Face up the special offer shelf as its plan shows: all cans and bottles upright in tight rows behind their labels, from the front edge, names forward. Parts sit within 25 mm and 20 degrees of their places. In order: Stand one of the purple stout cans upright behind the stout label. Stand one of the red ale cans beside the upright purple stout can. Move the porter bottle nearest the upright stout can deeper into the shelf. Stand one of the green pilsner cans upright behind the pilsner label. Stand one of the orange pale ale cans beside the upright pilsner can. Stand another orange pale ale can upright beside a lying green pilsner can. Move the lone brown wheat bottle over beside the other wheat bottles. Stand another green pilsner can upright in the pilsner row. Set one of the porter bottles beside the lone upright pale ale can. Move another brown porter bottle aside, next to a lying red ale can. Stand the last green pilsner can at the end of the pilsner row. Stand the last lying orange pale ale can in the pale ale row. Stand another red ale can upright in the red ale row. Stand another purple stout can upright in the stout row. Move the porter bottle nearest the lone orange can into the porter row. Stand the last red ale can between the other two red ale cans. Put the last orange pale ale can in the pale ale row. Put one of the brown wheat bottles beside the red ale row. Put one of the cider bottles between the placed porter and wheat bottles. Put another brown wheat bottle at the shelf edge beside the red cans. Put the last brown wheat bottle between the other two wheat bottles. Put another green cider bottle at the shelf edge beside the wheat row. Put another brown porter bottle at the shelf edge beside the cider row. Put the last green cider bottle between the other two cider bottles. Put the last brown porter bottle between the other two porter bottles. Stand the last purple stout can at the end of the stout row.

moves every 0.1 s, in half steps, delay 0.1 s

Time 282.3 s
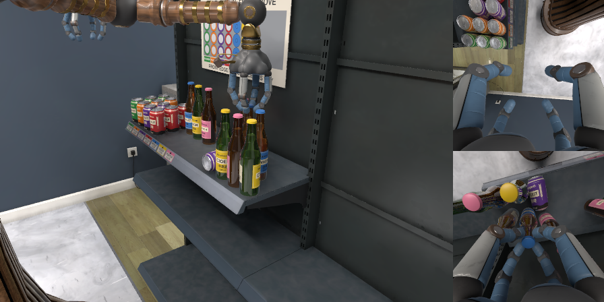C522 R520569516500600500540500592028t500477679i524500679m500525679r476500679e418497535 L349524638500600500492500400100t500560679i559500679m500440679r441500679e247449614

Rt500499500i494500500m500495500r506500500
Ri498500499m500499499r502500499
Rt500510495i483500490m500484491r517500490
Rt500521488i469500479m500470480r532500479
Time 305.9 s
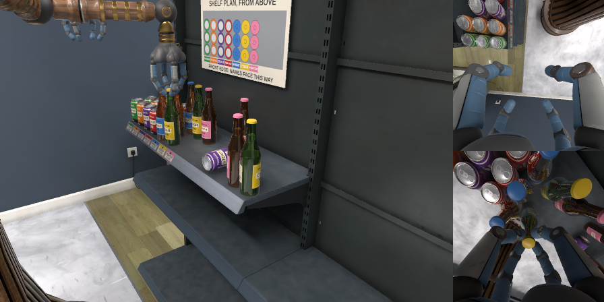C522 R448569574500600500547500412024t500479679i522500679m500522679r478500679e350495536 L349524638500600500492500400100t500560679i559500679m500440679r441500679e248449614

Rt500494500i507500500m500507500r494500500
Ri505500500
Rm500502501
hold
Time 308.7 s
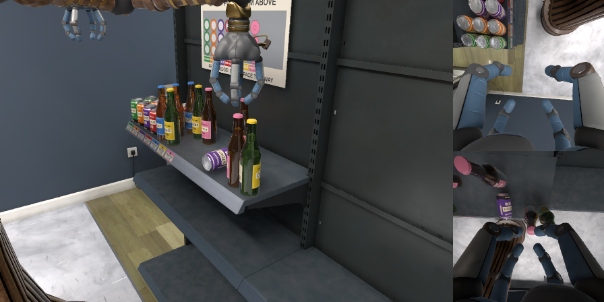C522 R509557488499600500486500401040t500470678i530500679m500530679r470500679e418488536 L349524638500600500492500400100t500560679i559500679m500440679r441500679e247449613

hold
hold
hold
R499514496
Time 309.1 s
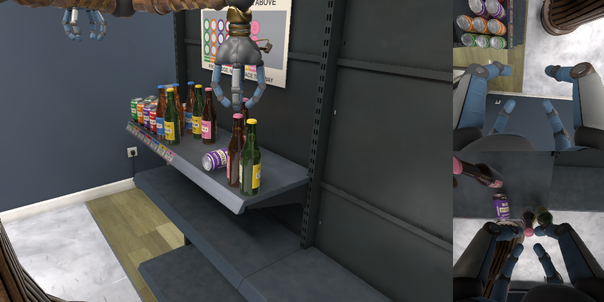C522 R510558487500600500485500401040t500470678i530500679m500530679r470500679e419490536 L349524638500600500492500400100t500560679i559500679m500440679r441500679e247449613

R501530496
R501544496
R499550496t500502500i497500500m500497500r503500500
R499534496t500508500i492500500m500491500r508500500e499516497
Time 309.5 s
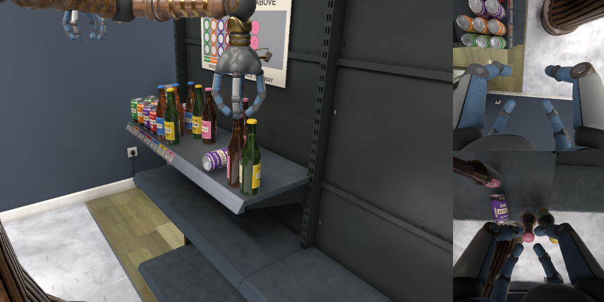C522 R510566487500600500485500401040t500470678i530500679m500530679r470500679e419494535 L349524638500600500492500400100t500560679i559500679m500440679r441500679e247449614

R499514497t500504500i495500500m500494500r505500500e498504499
R497504497t500504501i495500500m500494500r506500500
Rt500504501i495500500m500494500r506500500
Rt500505500i495500500m500494500
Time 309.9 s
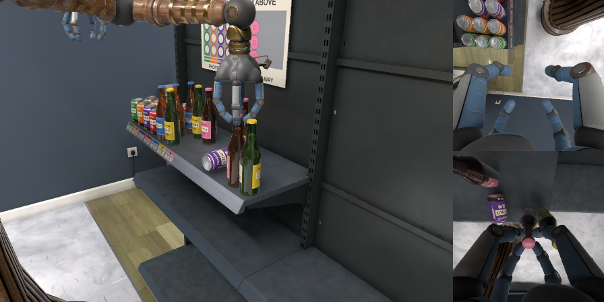C522 R510570487500600500485500401027t500476679i524500679m500522679r477500679e418496535 L349524638500600500492500400100t500560679i559500679m500440679r441500679e247449614

Rt500506499i494500499m500498499r506500499
Rt500506496i491500495m500490494r509500495
Rt500517490i476500485m500474484r524500485
Rt500526483i463500473m500460472r537500473
R499494496t500528481i460500470m500458468r540500469
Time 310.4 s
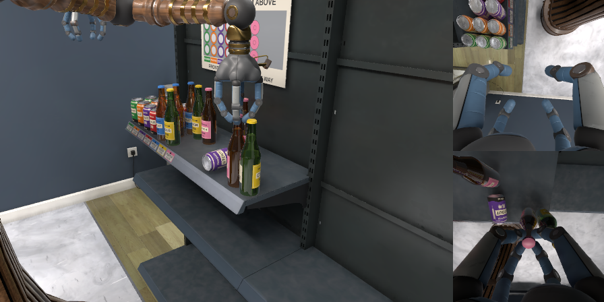C522 R510570487500600500485500401021t500480679i520500679m500520679r480500679e418496535 L349524638500600500492500400100t500560679i559500679m500440679r441500679e247449614

R499480496m500459469
R498464495r539500470
R491458495500498500500
R482458496500494500500
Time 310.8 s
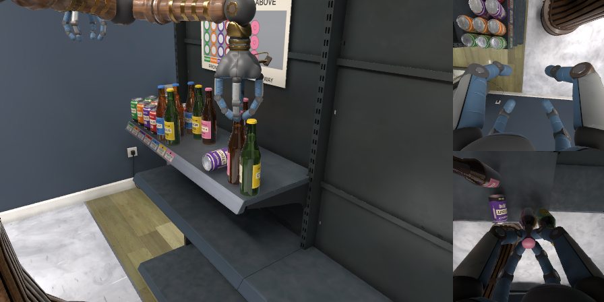C522 R510566487500600500485500401019t500481678i520500678m500519679r481500678e418495535 L350524638500600500492500400100t500560679i559500679m500440679r441500679e247449614

R469470498500490500500e480482508
R454488497500484500500
R439496500499478502500
R425496508499474502500
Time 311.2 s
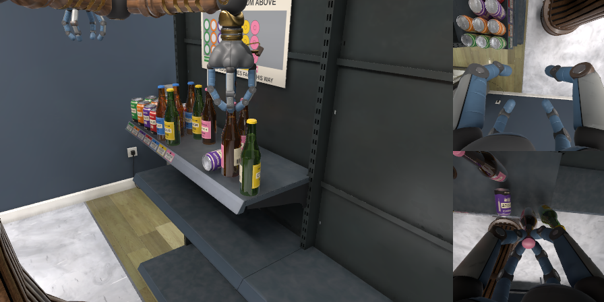C522 R504561486501600500493500400019t500481678i520500678m500519679r481500678e413492537 L349524638500600500492500400100t500560679i559500679m500440679r441500679e247449613

R410496522500468500500
R402496538499464502500e391504515
R403496560499460502500e385498509
R411496579501458503500e382494504
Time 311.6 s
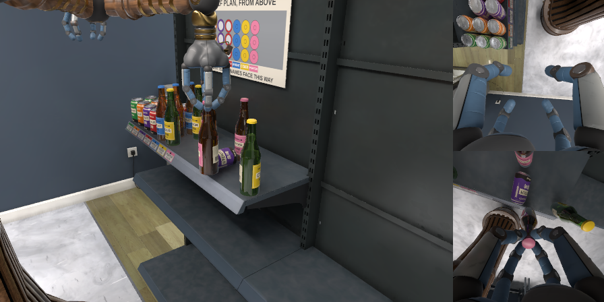C522 R485561492501600500518500402019t500481678i520500678m500519679r481500678e392494541 L349524638500600500492500400100t500560679i559500679m500440679r441500679e247449614

R427498595501458503500e389500498
R440496606499456502500e403496492
R453496613499456502500e423492490
R463496614502458501500e440496490
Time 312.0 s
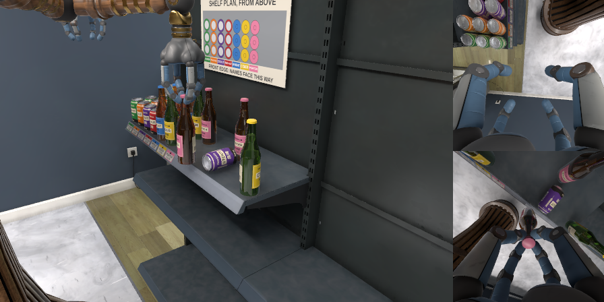C522 R467561513500600499549499413019t500481678i520500678m500519679r481500678e367494540 L349524638500600500492500400100t500560679i559500679m500440679r441500679e248449614

R470496612502458501500e456496491
R475496610502460501500e470496494
R481494599502464501500e484496497
R488494585502470501500e498496499
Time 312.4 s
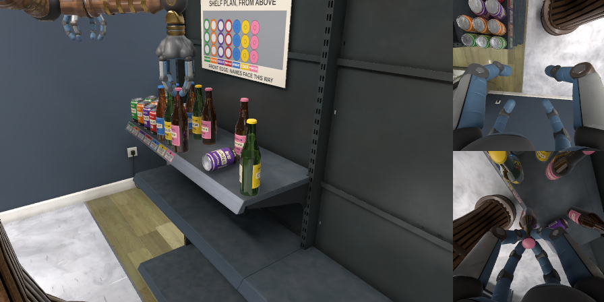C522 R460561539500600499574499433019t500481678i520500678m500519679r481500678e356493538 L349524638500600500492500400100t500560679i559500679m500440679r441500679e248449614

R491496569504476501500e504496501
R494498553504480499500e506496502
R496506535503486499500e502500501
R497518520502492501500
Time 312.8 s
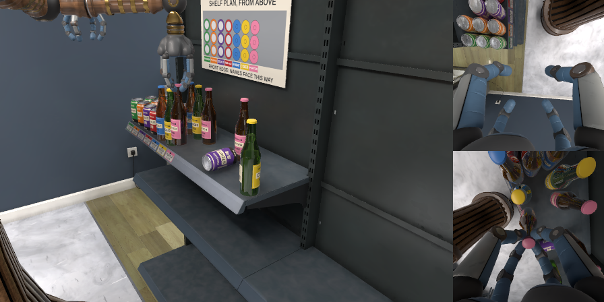C522 R458561556500600499586500449019t500481678i520500678m500519679r481500678e356493538 L349524638500600500492500400100t500560679i559500679m500440679r441500679e248449614

R499530508502496501500
R500532500
R499520496
R499508496t500521487i469501479m500468478r531500479
